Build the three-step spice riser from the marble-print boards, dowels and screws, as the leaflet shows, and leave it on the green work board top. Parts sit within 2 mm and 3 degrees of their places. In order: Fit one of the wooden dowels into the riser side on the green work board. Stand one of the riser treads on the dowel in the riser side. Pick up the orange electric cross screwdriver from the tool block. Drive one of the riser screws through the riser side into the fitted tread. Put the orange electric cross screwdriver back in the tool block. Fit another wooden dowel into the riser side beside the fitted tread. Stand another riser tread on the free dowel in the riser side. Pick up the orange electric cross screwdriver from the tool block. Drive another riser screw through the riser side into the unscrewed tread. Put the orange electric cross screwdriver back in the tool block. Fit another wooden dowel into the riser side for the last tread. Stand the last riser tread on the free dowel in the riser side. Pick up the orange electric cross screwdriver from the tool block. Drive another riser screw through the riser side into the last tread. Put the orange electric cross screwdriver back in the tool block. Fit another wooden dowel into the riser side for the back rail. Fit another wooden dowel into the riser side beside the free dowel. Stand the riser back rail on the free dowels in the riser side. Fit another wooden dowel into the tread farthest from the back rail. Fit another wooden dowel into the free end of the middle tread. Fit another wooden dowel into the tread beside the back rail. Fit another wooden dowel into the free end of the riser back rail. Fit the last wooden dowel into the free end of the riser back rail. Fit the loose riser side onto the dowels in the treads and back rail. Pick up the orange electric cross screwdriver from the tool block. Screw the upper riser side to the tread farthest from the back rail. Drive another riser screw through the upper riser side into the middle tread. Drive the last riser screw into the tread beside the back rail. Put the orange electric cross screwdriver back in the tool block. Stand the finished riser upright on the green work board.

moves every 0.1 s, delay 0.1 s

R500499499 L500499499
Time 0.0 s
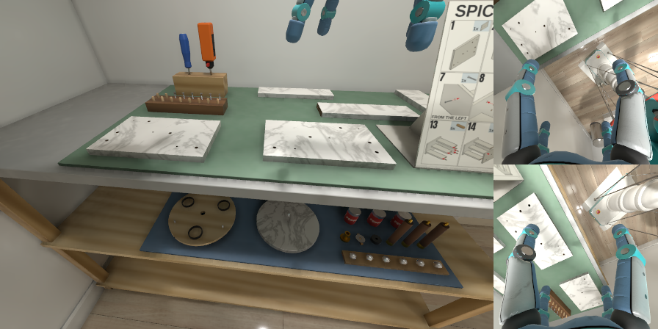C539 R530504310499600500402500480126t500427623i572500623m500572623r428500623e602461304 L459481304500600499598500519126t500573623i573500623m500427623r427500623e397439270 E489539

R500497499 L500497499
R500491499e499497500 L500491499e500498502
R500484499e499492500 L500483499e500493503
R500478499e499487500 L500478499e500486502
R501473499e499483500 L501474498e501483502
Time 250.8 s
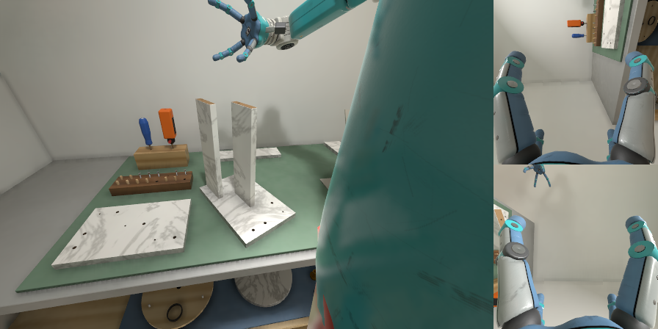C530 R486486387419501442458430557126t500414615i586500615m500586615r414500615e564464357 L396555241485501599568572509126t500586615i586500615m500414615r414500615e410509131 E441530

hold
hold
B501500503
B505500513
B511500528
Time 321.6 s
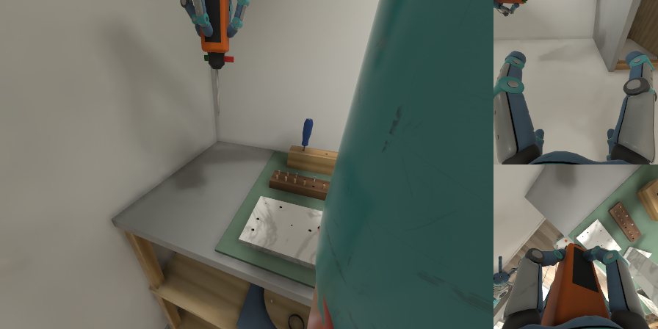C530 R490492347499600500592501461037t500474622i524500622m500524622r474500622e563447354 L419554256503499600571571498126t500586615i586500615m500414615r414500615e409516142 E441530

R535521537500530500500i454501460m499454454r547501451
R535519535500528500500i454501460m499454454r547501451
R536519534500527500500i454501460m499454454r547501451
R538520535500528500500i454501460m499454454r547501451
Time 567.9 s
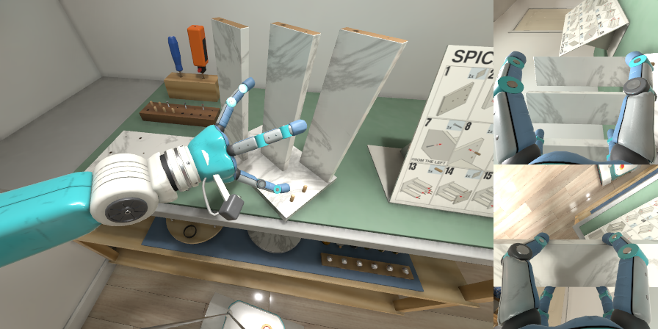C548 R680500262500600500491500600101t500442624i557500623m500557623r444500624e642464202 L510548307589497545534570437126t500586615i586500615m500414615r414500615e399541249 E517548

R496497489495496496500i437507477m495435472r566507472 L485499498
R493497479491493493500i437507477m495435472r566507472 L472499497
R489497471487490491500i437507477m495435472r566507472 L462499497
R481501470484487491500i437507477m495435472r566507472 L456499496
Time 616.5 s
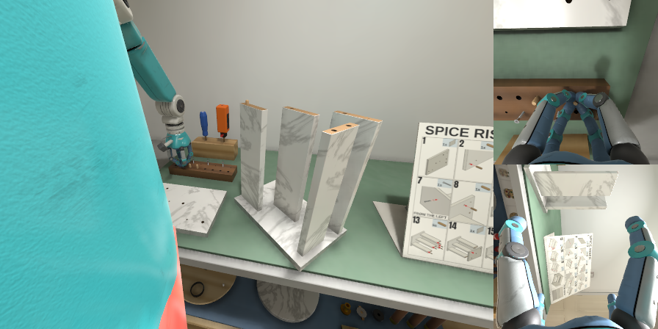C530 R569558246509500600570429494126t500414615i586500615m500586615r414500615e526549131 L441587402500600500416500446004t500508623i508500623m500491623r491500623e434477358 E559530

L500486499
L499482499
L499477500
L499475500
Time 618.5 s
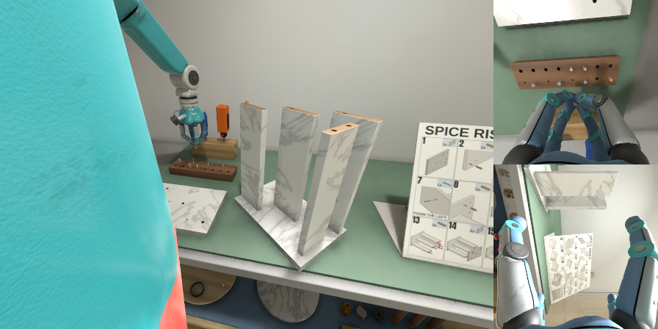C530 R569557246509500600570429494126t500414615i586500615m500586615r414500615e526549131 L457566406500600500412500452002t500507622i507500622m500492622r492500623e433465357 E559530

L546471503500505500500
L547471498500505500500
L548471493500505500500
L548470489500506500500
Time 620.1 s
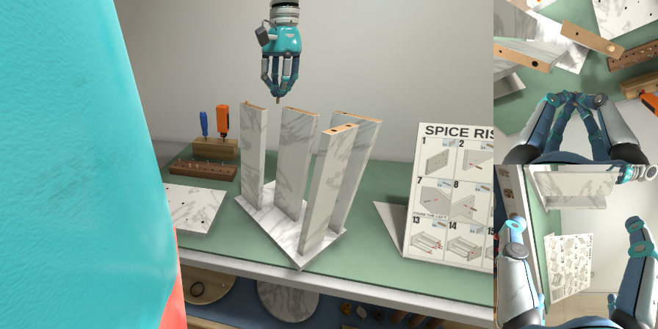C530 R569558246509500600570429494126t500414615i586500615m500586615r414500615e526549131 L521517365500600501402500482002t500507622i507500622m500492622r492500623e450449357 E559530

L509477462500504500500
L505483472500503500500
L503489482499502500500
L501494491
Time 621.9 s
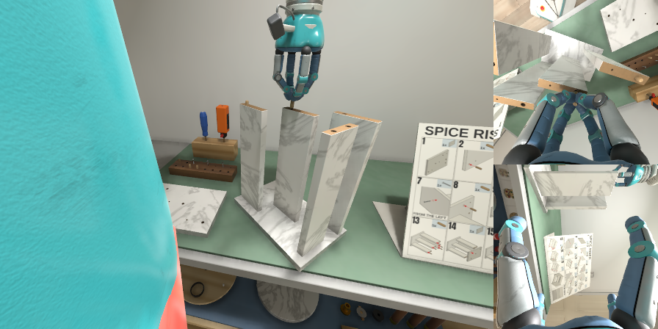C530 R569558246509500600570429494126t500414615i586500615m500586615r414500615e526549131 L524518349500600502401500487002t500507622i507500622m500492622r492500623e454447357 E559530

L499503499t500482488i475500482m499527480r527500479
L500503499t500481487i474500481m499528479r528500478
Lm499528479
Li475500481m499528479
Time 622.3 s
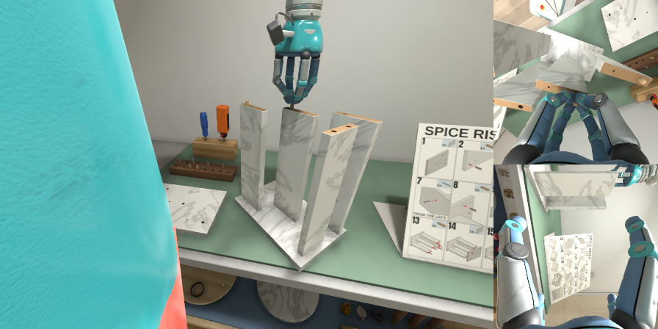C530 R569558246509500600570429494126t500414615i586500615m500586615r414500615e526549131 L524519350500600502401500487002t500507622i507500622m500492622r492500623e455447357 E559530

Lm499528479
Lm499528479
Lt500478483i470500475m499532472r533500471
L500500499t499469470i461500454m499541451r541500450
L500499499t500473477i464500465m499537463r538500462
Lt500490494i485500491m500516490r516500490
Lt500502500i501500500m500499500r499500500
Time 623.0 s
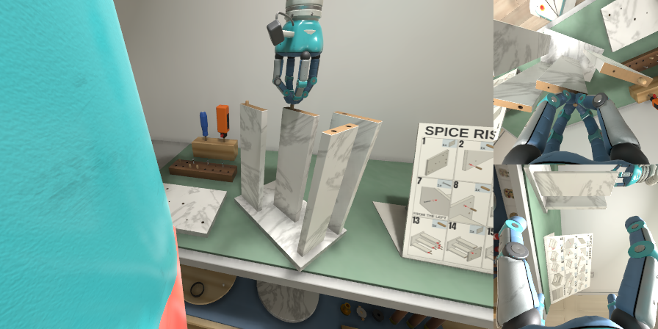C530 R569558246509500600570429494126t500414615i586500615m500586615r414500615e526549131 L524519349500600502401500487001t500506622i506500621m500492622r492500622e455447357 E559530

Lt500503500i503500500m500498500r498500500
Lt500503500i504500500m500497500r497500500
Lt500504500i504500500m500496500r497500500
Lt500513500i513500500m500487500r487500499
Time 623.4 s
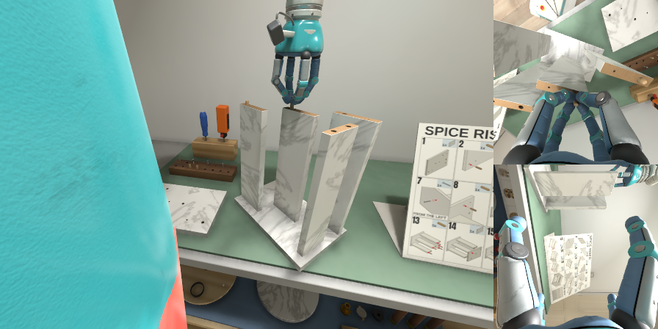C530 R569558246509500600570429494126t500414615i586500615m500586615r414500615e526549131 L524519349500600502401500487008t500510622i510500622m500489622r489500623e455447357 E559530

Lt500519501i518500501m500482501r482500500
Li516500501
Li511500501
Lt500503500
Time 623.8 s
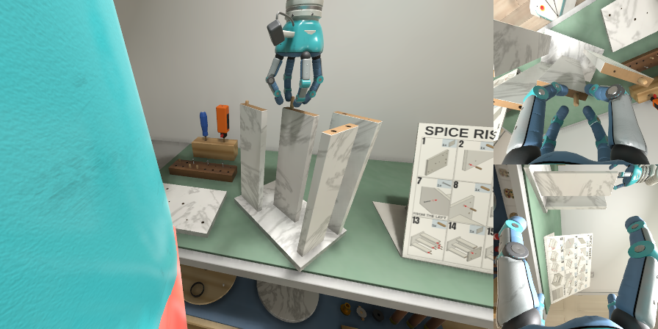C530 R569558246509500600570429494126t500414615i586500615m500586615r414500615e526549131 L524519349500600502401500487041t500528623i526500623m500474623r473500623e455447357 E559530

hold
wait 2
L499498500500501500500
L500498500500506500500
L500499500500512500500
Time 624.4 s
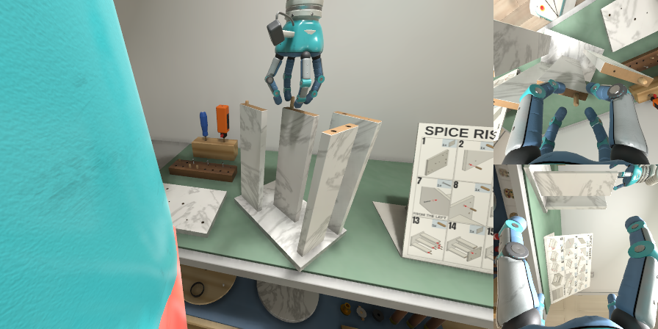C530 R569558246509500600570429494126t500414615i586500615m500586615r414500615e526549131 L524519349500600502401500488045t500529623i529500623m500471624r471500623e455447357 E559530

L500505500499517501500e503500500
L500513500499519501500e504503501
L501525500499515500500e507507502
L500534500499509500500e510511503
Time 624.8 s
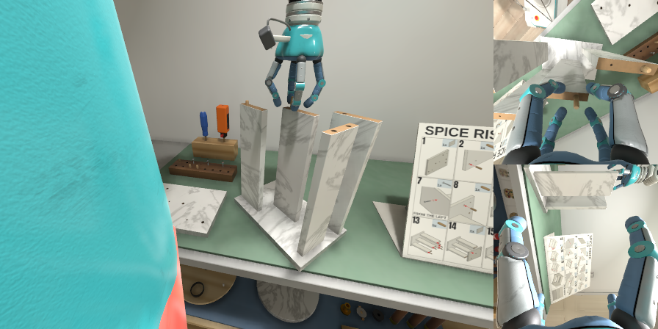C530 R569558246509500600571429494126t500414615i586500615m500586615r414500615e526549131 L524522349500600501401499511045t500529623i529500623m500471624r471500623e456448357 E559530

L499533500e509512503
L499528500e507513503
L499521500
L500516499
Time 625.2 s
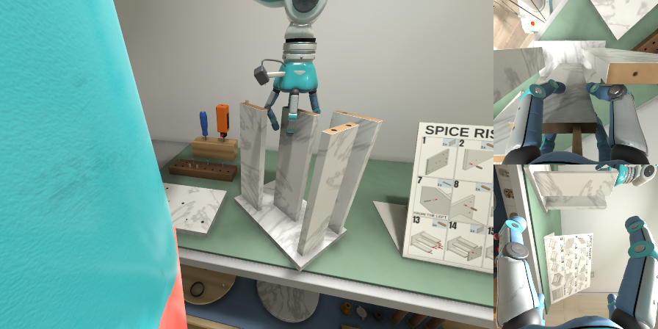C530 R569557246509500600571429494126t500414615i586500615m500586615r414500615e526549131 L524535349499600500402499518045t500529623i529500623m500471624r471500623e459452358 E559530

L500514500
L499516500
L498518500
L498520500
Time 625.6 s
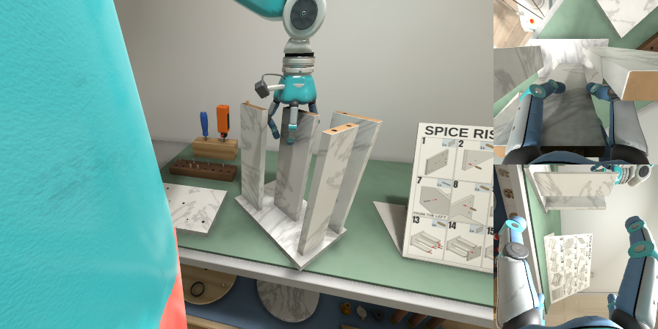C530 R569557246509500600570429494126t500414615i586500615m500586615r414500615e527549132 L525540350501600500402501519045t500529623i529500623m500471624r471500623e461455359 E559530

L498520500500500502500
L497519500
L497519500
hold
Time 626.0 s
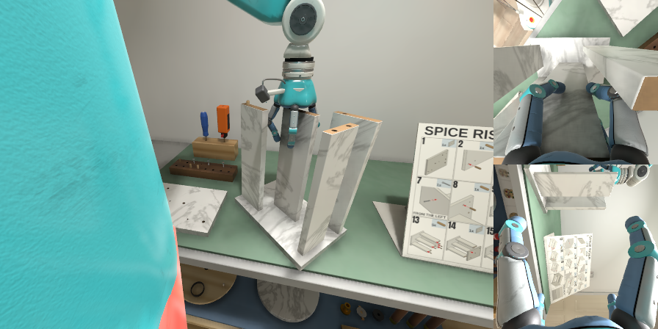C530 R569557246509500600570429494126t500414615i586500615m500586615r414500615e527549132 L526541350502600500402502519045t500529623i529500623m500471624r471500623e461455360 E559530

hold
L497519500
L497520500
hold
hold
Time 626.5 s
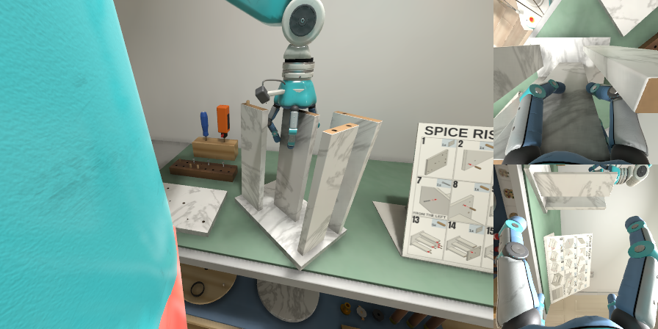C530 R569557246509500600570429494126t500414615i586500615m500586615r414500615e527549132 L526541350502600500402502519045t500529623i529500623m500471624r471500623e461456360 E559530

L496510500
L496500500
L498494501
L498486500
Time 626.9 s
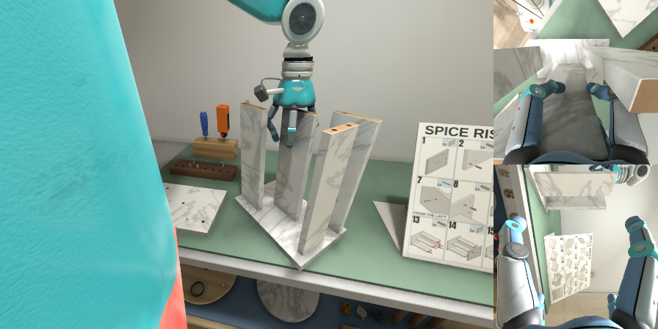C530 R569557246509500600570429494126t500414615i586500615m500586615r414500615e526549131 L525541350500600500402500519045t500529623i529500623m500471624r471500623e460455359 E559530

L498471499500499501500
L498459500e492482496
L498452503500499501500
L497450507500498501500t500496500i496500500m500505500r504500500
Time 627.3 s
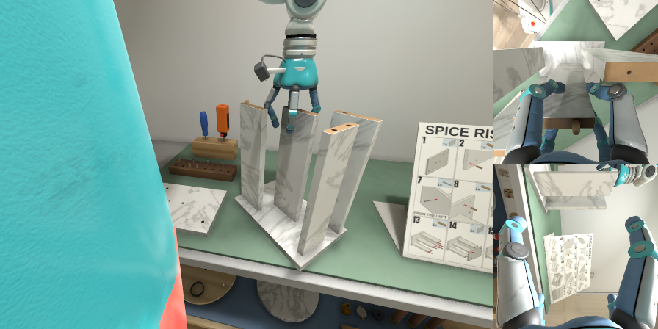C530 R569557246509500600570429494126t500414615i586500615m500586615r414500615e526549131 L524530350499600500402499518045t500529623i529500623m500471624r471500623e458451358 E559530

L496451516500496501500t500488500i488500500m500513500r512500500
L494456526500495501500t500488500i488500500
L491469536500493500500t500495499i492500498m500509497r508500498
L487483543500491500500t500482490i474500485m500527484r526500485
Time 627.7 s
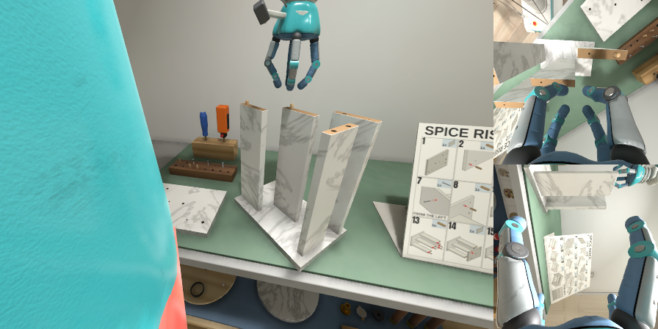C530 R569558246509500600570429494126t500414615i586500615m500586615r414500615e526549131 L523510357498600500401498513028t500520623i521500623m500479624r478500623e452445356 E559530

L483497549500490500500t500496498i494500497m500507497r506500497
L481508550500490500500t500485493i480500489m500520489r519500489e495505501
L479521544500491500500t500482488i476500481m500525480r524500481e496505501
L478530537501492500500t500503502i502500502m500498502r498500502e497510503
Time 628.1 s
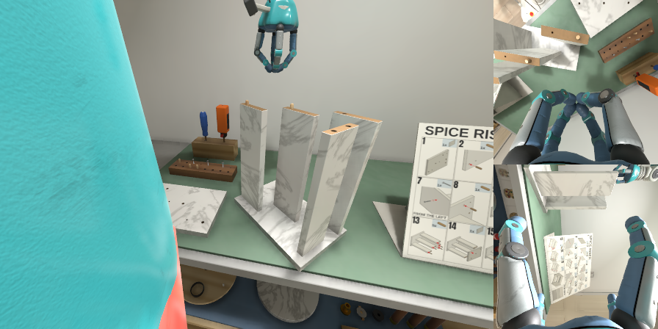C530 R569558246509500600570429494126t500414615i586500615m500586615r414500615e526549131 L516508377498600499400498499003t500510619i508500618m500493618r492500617e449446356 E559530

L477539530501493500500t500510506i510500506m500489506r490500507e496514504
L477544525500493500500i510500506m500488506r489500507
L478545522500494500500r492500504
L478544520501495500500m500496501r497500501
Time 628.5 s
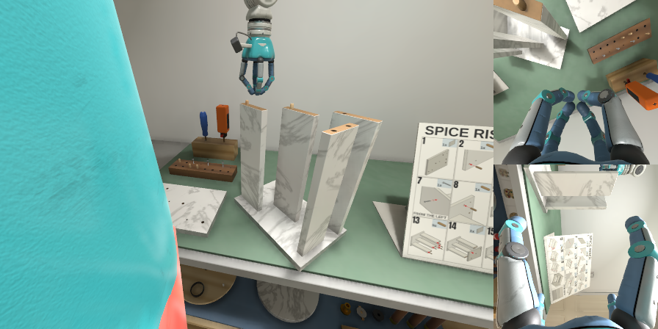C530 R569558246509500600570429494126t500414615i586500615m500586615r414500615e526549131 L507524391498600498401498487014t500514622i513500622m500487622r487500622e447452357 E559530

L477545518501494500500
L474546516500494500500
L471547514500494500500
L470548512500494500500e501518502
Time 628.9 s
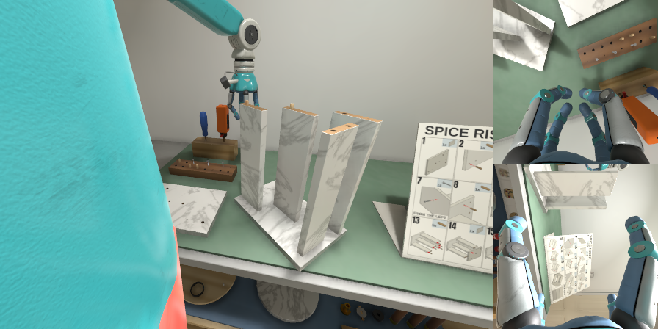C530 R569558246509500600570429494126t500414615i586500615m500586615r414500615e526549131 L497545399498600498402497479020t500516623i517500623m500484623r484500623e447459359 E559530

L470546510501494500500e502518502
L469543509501493500500
L464536506500492500500
L458527503500492500500
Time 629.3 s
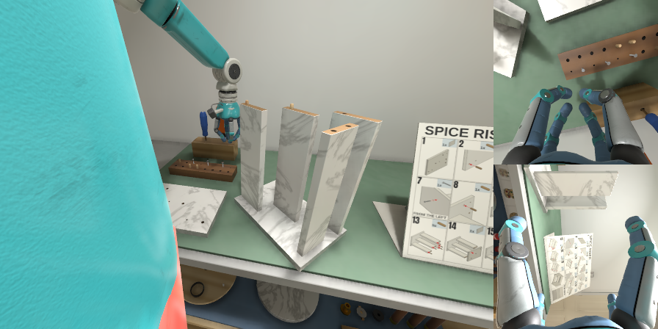C530 R569558246509500600571429494126t500414615i586500615m500586615r414500615e526549131 L483565404498600499405497469020t500516623i517500623m500483623r484500623e447468360 E559530

L452515498500491500500
L447505495500489500500
L448500492500490499500
L452499491500491500500
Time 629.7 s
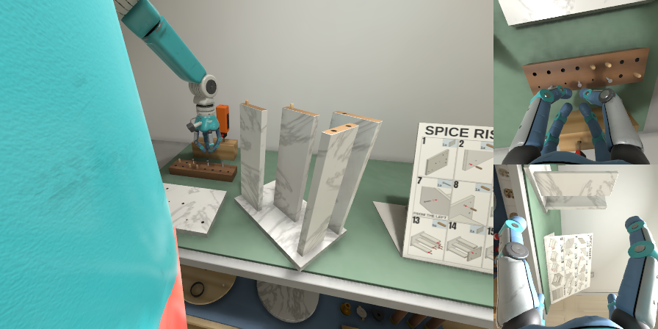C530 R569558246509500600570429494126t500414615i586500615m500586615r414500615e526549131 L463573404498600498410497456020t500516623i517500623m500483623r484500623e439471359 E559530

L465499492500493500500
L480499494500495500500
L491499497
L497499498
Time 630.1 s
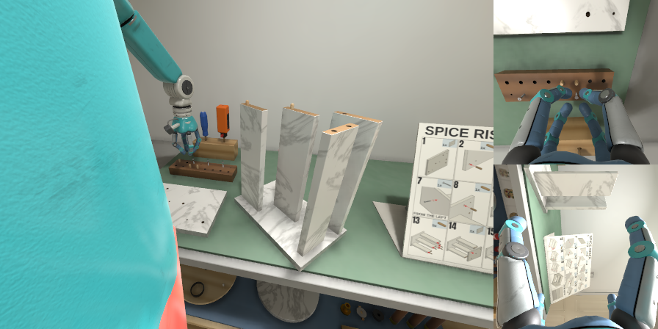C530 R569558246509500600570429494126t500414615i586500615m500586615r414500615e526549131 L448573401499600498416498446020t500516623i517500623m500483623r484500623e430467356 E559530

hold
hold
hold
L500503500
L500508499501500499500
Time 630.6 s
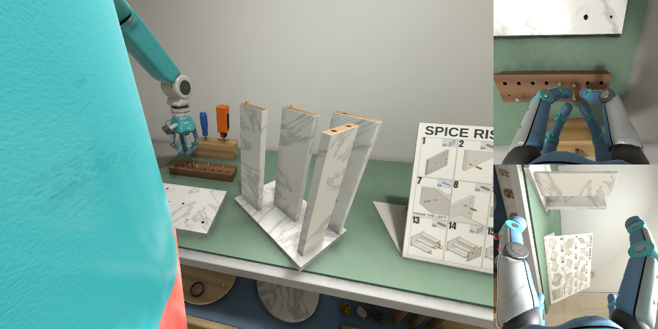C530 R569558246509500600570429494126t500414615i586500615m500586615r414500615e526549131 L447573401498600498416498446020t500516623i517500623m500483623r484500623e429467356 E559530

L501514499e507508503
L502519499501500499500e510512504
L501521500501500499500
L500521499
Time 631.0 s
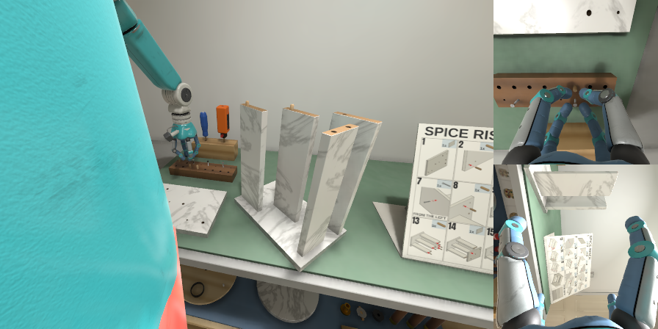C530 R569558246509500600570429494126t500414615i586500615m500586615r414500615e526549131 L448580400500600499416499446020t500516623i517500623m500483623r484500623e432471357 E559530

L500516499501500500500
L500512499
L500506500
L500503500
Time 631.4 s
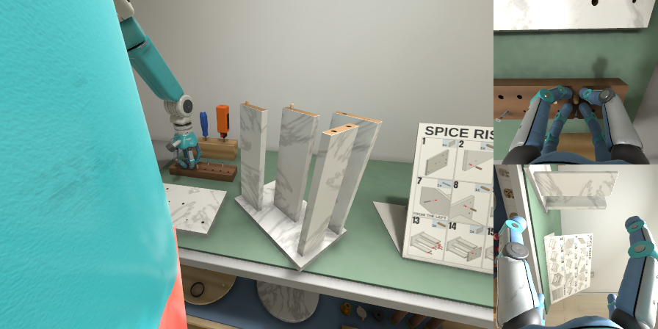C530 R569558246509500600570429494126t500414615i586500615m500586615r414500615e526549131 L448588400500600500416500446020t500516623i517500623m500483623r484500623e434477358 E559530

hold
hold
hold
L500499499t500501500
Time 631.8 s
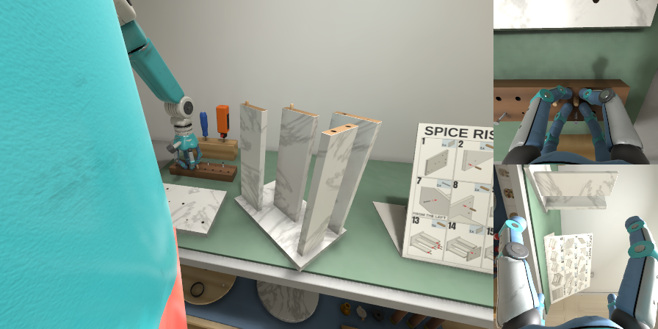C530 R569558246509500600570429494126t500414615i586500615m500586615r414500615e526549131 L448588401500600500416500446019t500516623i516500623m500483623r484500623e435477358 E559530

L500498499t500496500i496500500m500503500r504500500
Lt500495500m500504500
Li495500500r505500500
Lt500495500i495500500m500504500r505500500
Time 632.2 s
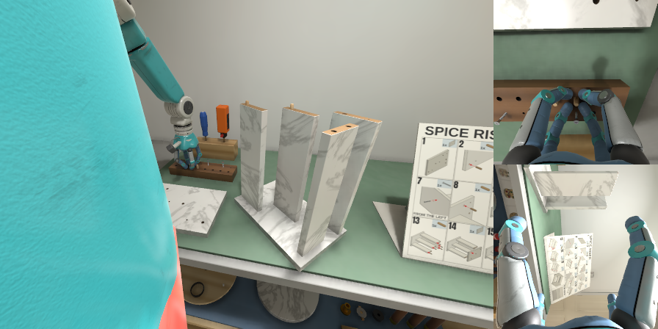C530 R569558246509500600570429494126t500414615i586500615m500586615r414500615e526549131 L448588400500600500416500446015t500514623i514500623m500485623r486500623e434477358 E559530

Lt500495500i495500500m500504500r505500500
Lt500495500i495500500m500504500r505500500
Lt500495500i495500500m500505500
Lt500500499m500501500r500500499
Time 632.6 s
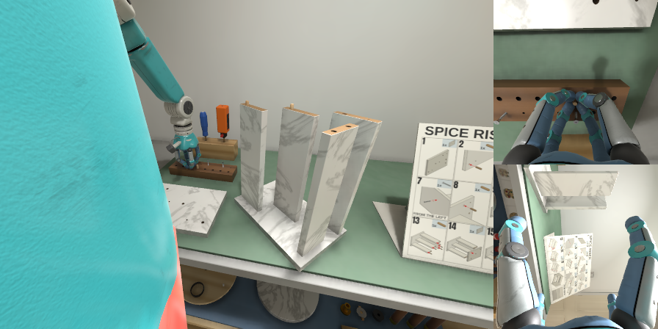C530 R569558246509500600570429494126t500414615i586500615m500586615r414500615e526549131 L448588400500600500416500446006t500508624i510500624m500489623r490500624e434477358 E559530

Lt500496497i494500496m500505497r506500496
Lt500493495i490500493m500510493r512500493
L499499500t500493497i492500495m500508495r510500495
L499495500t500494497
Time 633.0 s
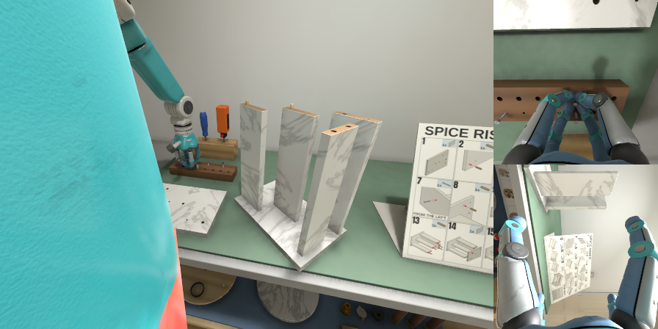C530 R569558246509500600570429494126t500414615i586500615m500586615r414500615e526549131 L448588400500600500416500446004t500507623i508500623m500490623r491500623e434477358 E559530

L500491500
L500487500t500495497
L499482500
L500476500
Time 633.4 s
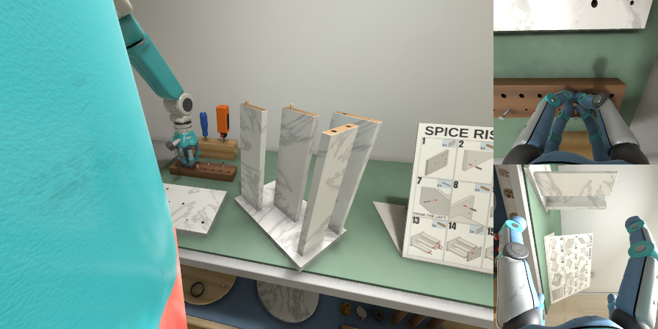C530 R569558246509500600570429494126t500414615i586500615m500586615r414500615e526549131 L448585400500600500416500446004t500507623i508500623m500490623r491500623e433474358 E559530

L499475499
L500483499
hold
hold
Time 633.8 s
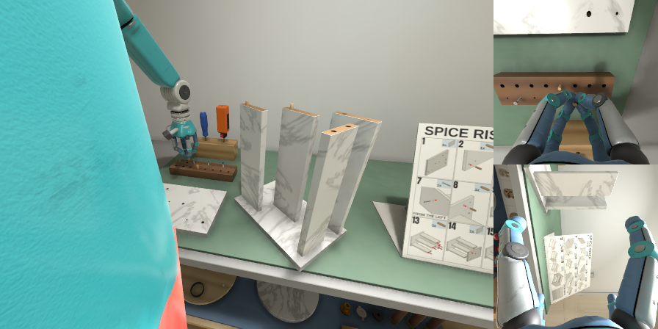C530 R569558246509500600570429494126t500414615i586500615m500586615r414500615e526549131 L448576400500600500416500446004t500507623i508500623m500490623r491500623e430468356 E559530

hold
hold
L505496502t500494496i490500494m499510495r511500494
L513491505500501500500t500490494i485500490m499515491r516500490
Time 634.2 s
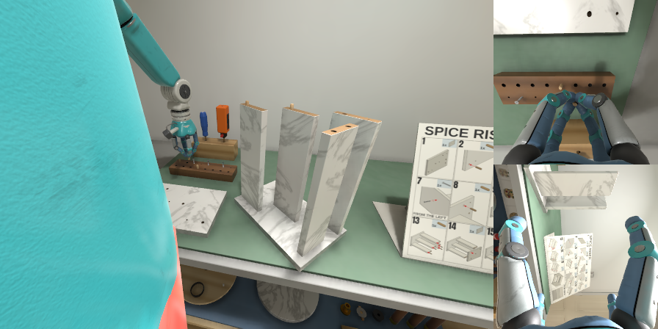C530 R569558246509500600570429494126t500414615i586500615m500586615r414500615e526549131 L448576400500600500416500446004t500507623i508500623m500490622r491500623e430468356 E559530

L526485508500503500500t500488493i483500489m499518490r519500489
L537480510500504500500m499518489
L545477509500504500500m499518490e519496505
L549474508500504500500m499518489e521495505
